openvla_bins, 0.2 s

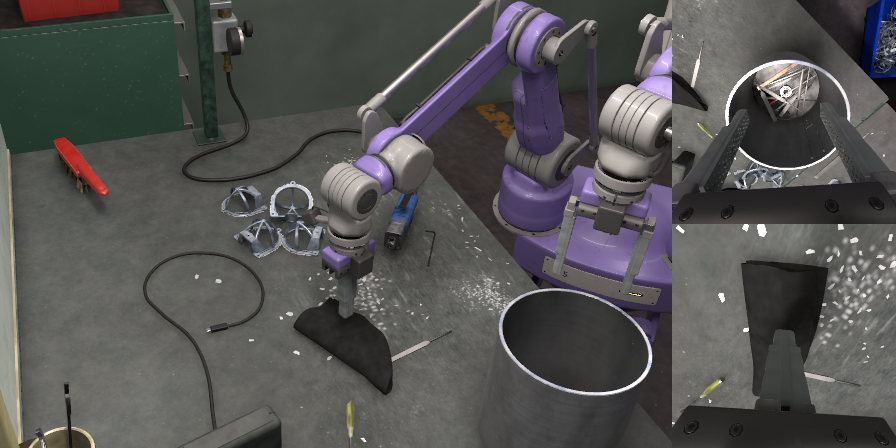R 17 143 1284, -2 80 59, 74 -39 55, 0. L 351 69 1044, -3 81 59, 91 27 -32, 80. Camera 940, 3 -81 -59

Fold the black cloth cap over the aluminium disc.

126 140 137 128 128 128 0 128 128 128 128 128 128 255
